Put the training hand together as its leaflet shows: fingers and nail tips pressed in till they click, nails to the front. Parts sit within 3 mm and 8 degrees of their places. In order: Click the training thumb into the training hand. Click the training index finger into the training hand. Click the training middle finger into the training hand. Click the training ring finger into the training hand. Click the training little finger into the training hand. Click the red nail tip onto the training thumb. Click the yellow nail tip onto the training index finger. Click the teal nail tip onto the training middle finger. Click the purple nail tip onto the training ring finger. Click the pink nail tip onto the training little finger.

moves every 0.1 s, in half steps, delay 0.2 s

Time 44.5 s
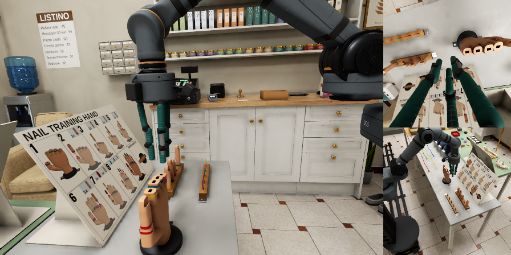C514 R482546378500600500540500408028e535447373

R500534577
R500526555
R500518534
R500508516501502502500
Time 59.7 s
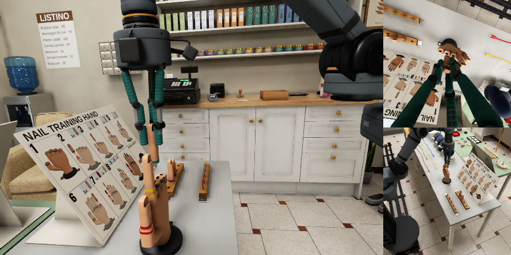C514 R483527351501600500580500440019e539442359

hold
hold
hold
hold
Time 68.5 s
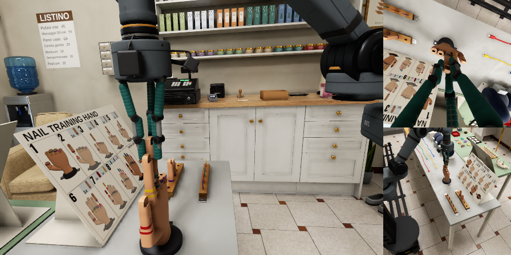C514 R483533347499600501581501442019e539443356

hold
hold
hold
hold
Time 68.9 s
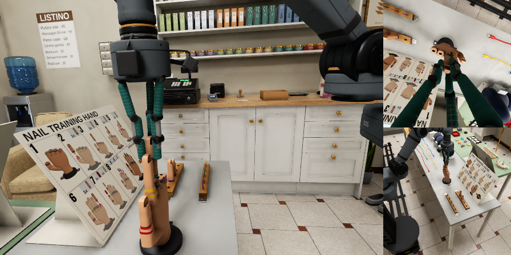C514 R483533347501600501581500442019e538444356

hold
R500500500
R501496502
hold
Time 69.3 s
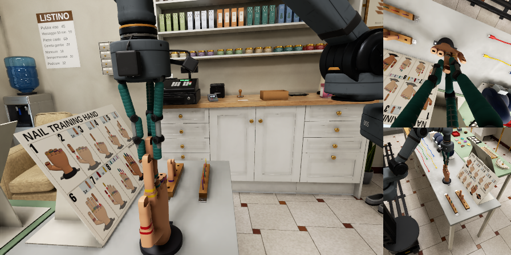C514 R483533347500600501581500442019e538443356

R500498500
hold
hold
R499502498
R499504498498496501500
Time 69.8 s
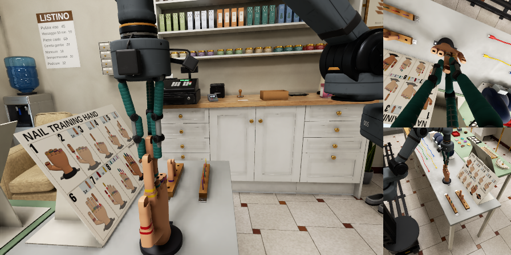C514 R483532347500600501581500442019e539443356

R500504500498486501500
R500502500500478500500
R499500498500474500500
R499500498500476500500
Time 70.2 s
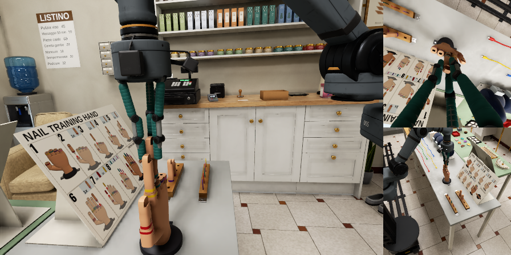C514 R483533347500600500585500447019e539443357

R500500500500500500500
R502500499500524500500
R500500500500536500500
R500500500499538498500
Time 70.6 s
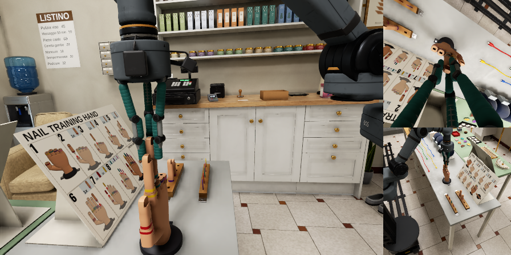C514 R483533347500600501587501450019e539443356

R500500500497538499500
R500500500498536501500
R502500499500514500500
R501500497500490500500
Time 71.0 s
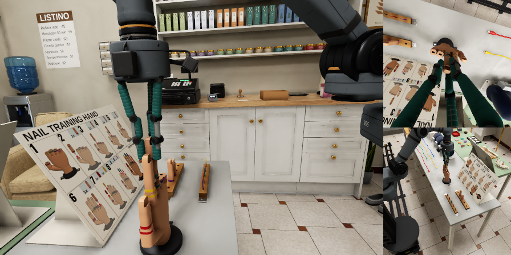C514 R482533347500600500574500433019e538443356

R502500499499478498500
R502500499499474498500
R502500499499484498500
R502500499500494500500
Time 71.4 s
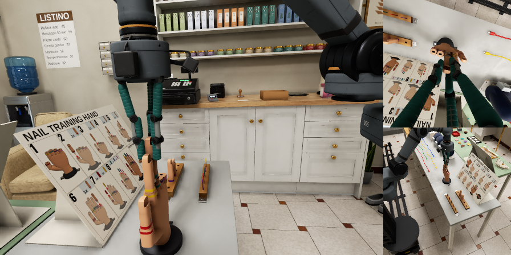C514 R482533347500600501579500438019e539443356

hold
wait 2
R502504499
R502508499
R502514499
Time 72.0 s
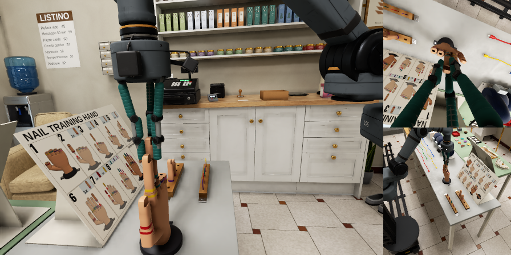C514 R483533347500600501581501442019e539443356

R502518499
R501522497
R501516497
R502516499
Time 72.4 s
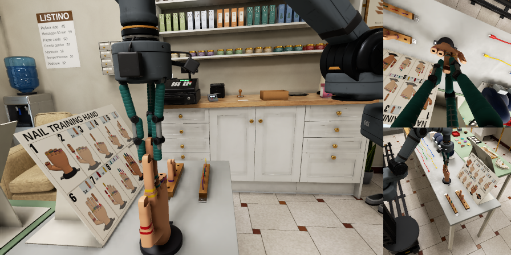C514 R483534347499600501581501442019e539443356

R502520499
R500520500
R500524500
R500528500
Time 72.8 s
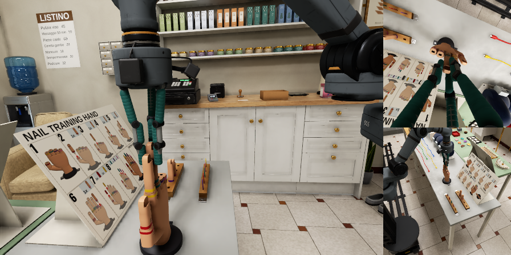C514 R483535347499600501582502442019e538443356

R497502499499500498500
hold
hold
hold
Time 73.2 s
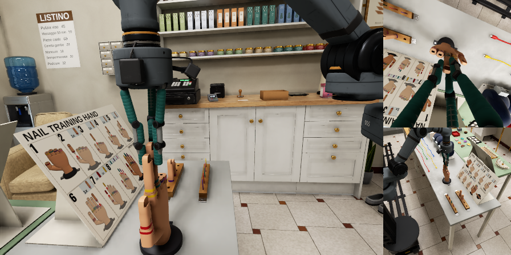C514 R483535347499600502582502443019e538444356

hold
hold
R500500500496500497500
R500496500
hold
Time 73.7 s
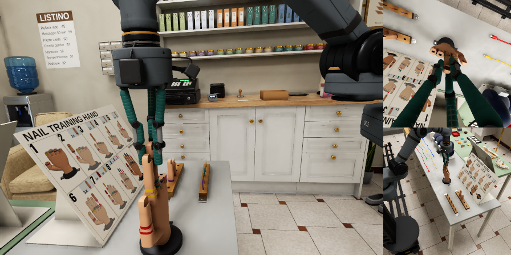C514 R483535347499600502582502443019e539443356

hold
R500498500498502496510
R500500500498502496508
hold
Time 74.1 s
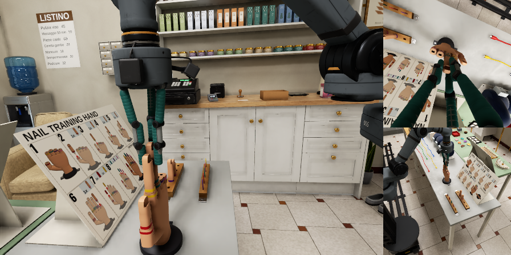C514 R483535347499600501582502443019e539443356

hold
hold
hold
hold
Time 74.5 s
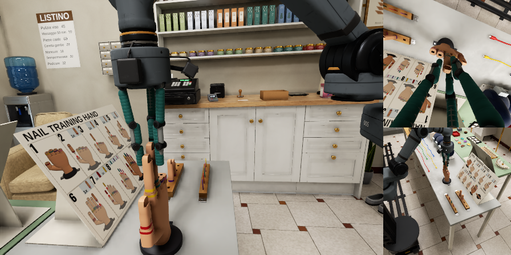C514 R483535347501600501582500442027e538444356

hold
R500484500
R500466500
R500446500
R500434504500500500500
R502442517
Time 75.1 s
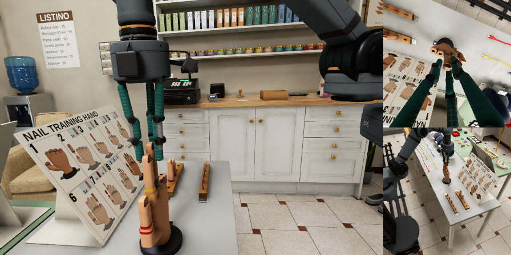C514 R483532347500600501582500442027e539443356

R505462534
R502488551
R501508561500502500500
R501526570
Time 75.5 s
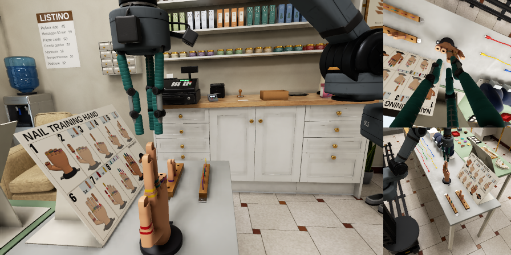C514 R483520351500600501582500442027e541441358

R502538576
R502546583
R499552587
R499556587498502501500
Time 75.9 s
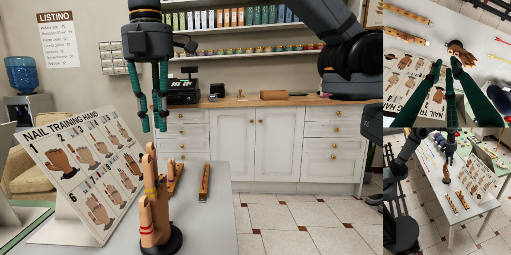C514 R483524365500600501581500442027e541441367

R501558586
R500558589
R499558587
R499558582
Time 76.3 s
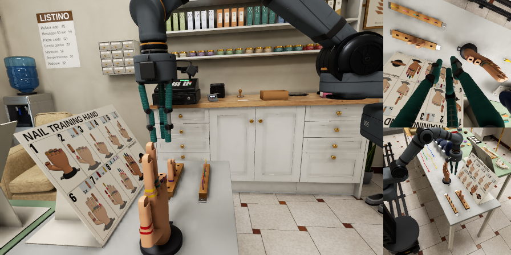C514 R483537384500600500581499441027e539445378

R500554577
R502548572501502502500
R501542561
R501532545
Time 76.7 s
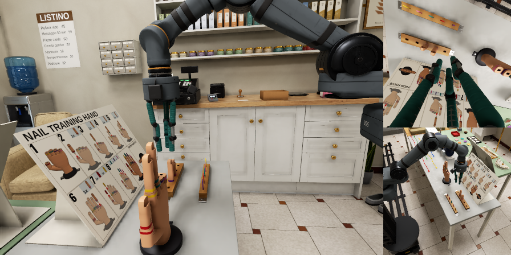C514 R483549402501600499581499441027e535452390

R500520530
R499510514
hold
hold
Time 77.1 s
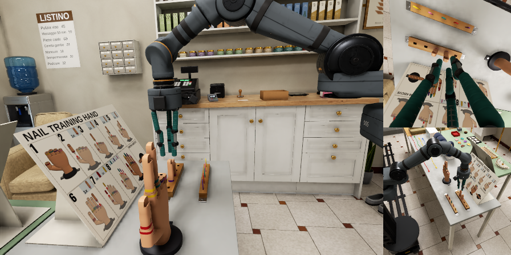C514 R483556413500600499580500440027e534457397

hold
R501510497
R501522497
R501536497
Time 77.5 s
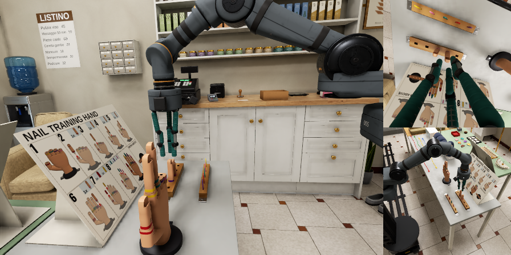C514 R483558413500600500580500440027e534458397

R499548498
R500550500
R500546500
R500530500
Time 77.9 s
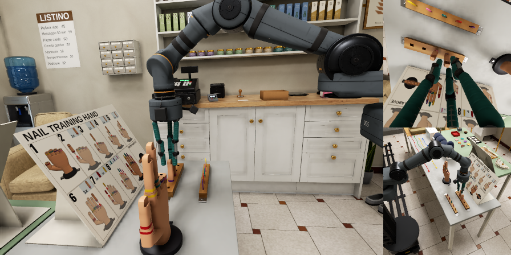C514 R483567413500600500580500440027e531463398

R500516500500500500482
R500506500
hold
hold
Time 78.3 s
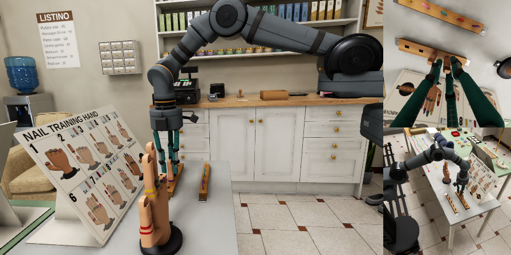C514 R483572413500600500580500440026e530465398

hold
hold
hold
R500486500
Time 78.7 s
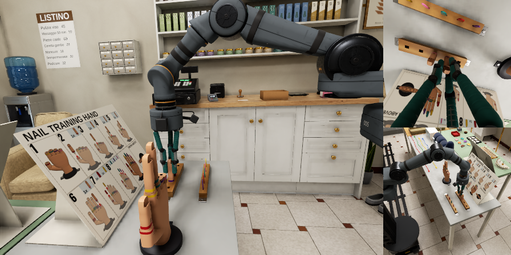C514 R483572413500600500580500440018e530465398

R501466497
R501444486
R502430470
R501428452
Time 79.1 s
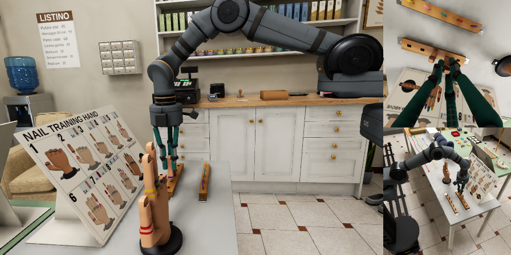C514 R483567412500600500580500440018e531463398

R500434436
R500440423
R498444417
R497448411
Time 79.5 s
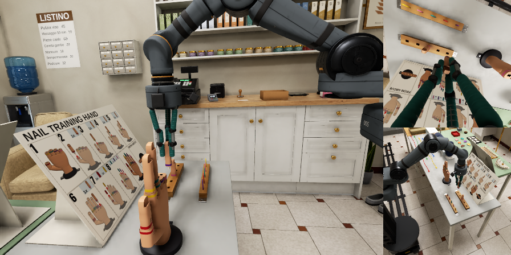C514 R483552401499600500580501440018e535453391

R498452408
R498454408
R497456411
R498460412
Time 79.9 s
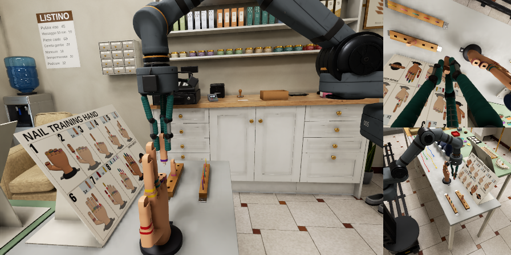C514 R483540382500600500580500440018e538446378

R498466417
R496474425500500500500
R496482434
R499496453
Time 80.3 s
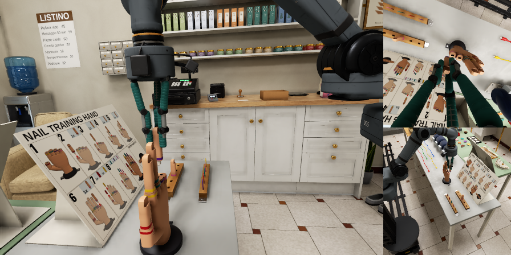C514 R483532363500600500580500440018e539442367

R500508470
R500510487
hold
hold
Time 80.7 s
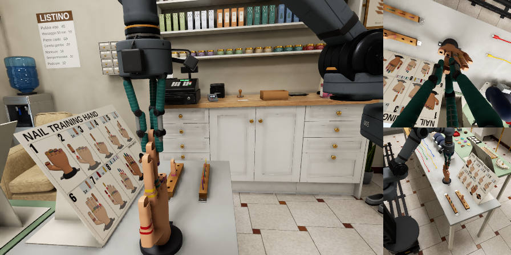C514 R483532354500600500580500440018e539442361

hold
R503502501
R504506500503500501500
R504508500504500500500
R504508498
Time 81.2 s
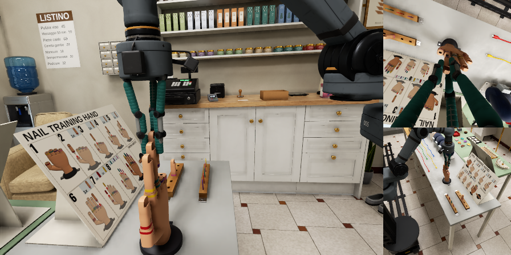C514 R483532354500600500580500440018e539442360

R502510499
R500512500
R500510500
R500510500
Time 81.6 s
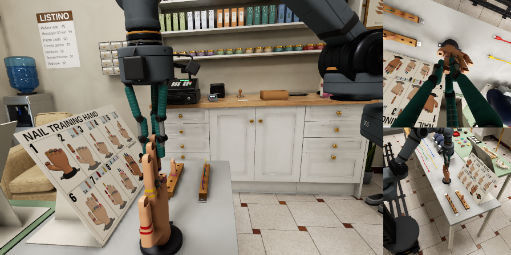C514 R484534353500600502580501440018e539442360

R500510500
R500510500
R500510500
R500510500
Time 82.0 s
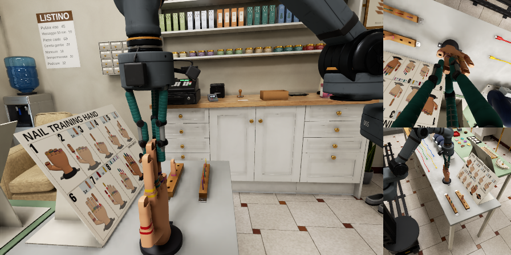C514 R483537353500600502580501440018e539443359

R500510500
R500510500
R500514500
R500518500
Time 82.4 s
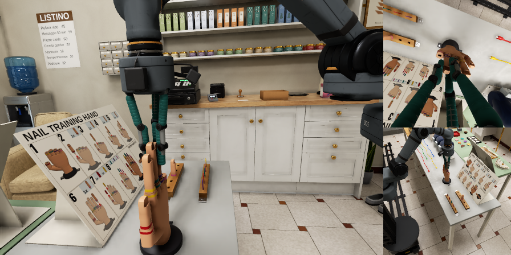C514 R483538353500600502580501440018e538444360

R500524500
R497500499500500500500
hold
R500500500
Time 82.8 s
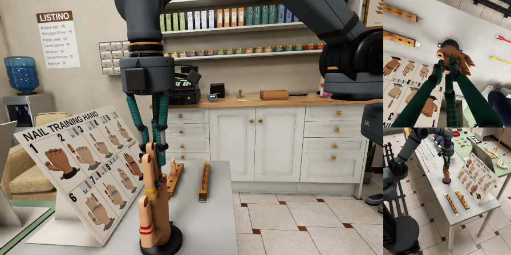C514 R484538353499600502580502440018e538444359

hold
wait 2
R500498500
R500494500
hold
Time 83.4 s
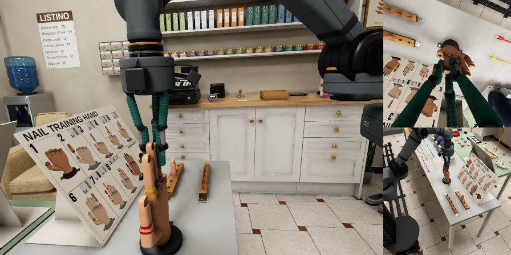C514 R483538353499600502580502440018e538443359

hold
R500496500500502500510
R500500500499502498508
hold
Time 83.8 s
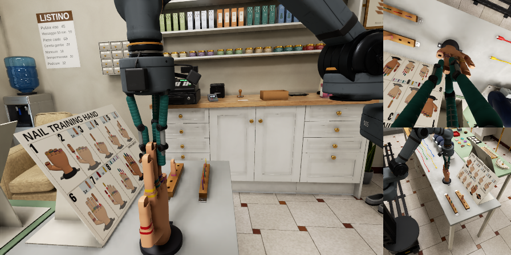C514 R483538353499600502580502440018e539443359

hold
hold
R502500499
hold
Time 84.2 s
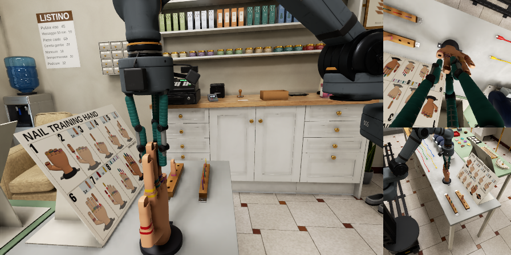C514 R483539353500600502580501440026e538444360

hold
R500484500
R500466500
R500448500
R500438500
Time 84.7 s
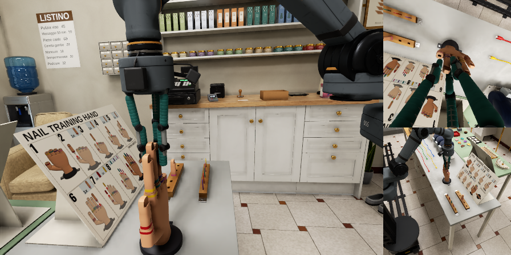C514 R483536353500600502580501440026e539443360

R503446510
R504464525
R504488546500500500500
R503508560
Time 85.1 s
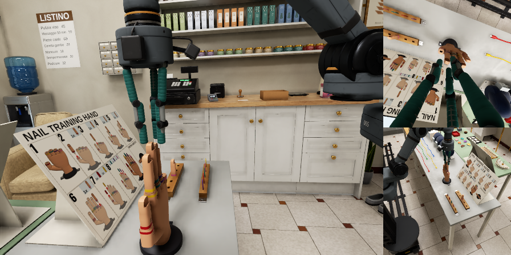C514 R484525354500600502580501440026e541440360

R501526574
R501536581
R501546590
R498552594
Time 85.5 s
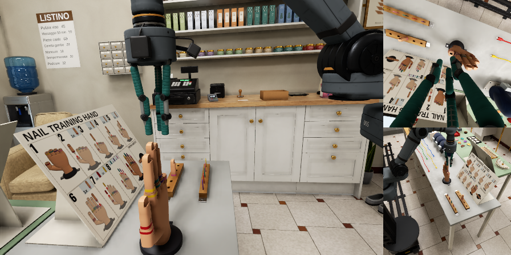C514 R484527368500600502580501440026e542441370

R499556596498498501500
R498558594
R501560595
R501558595
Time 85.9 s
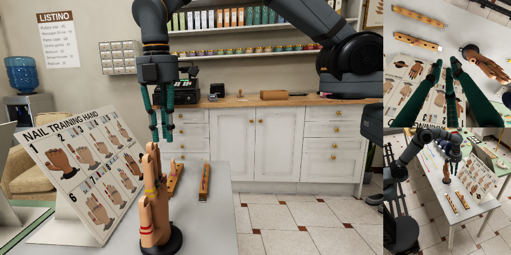C514 R484537386500600501580500440026e539444379

R501558590
R499556587
R500550580
R501542570
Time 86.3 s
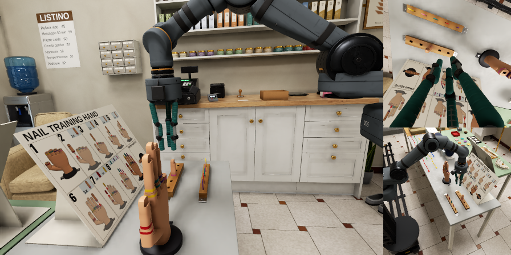C514 R484550406500600500580500441026e536452392

R502532551
R500520530
R498508513
hold
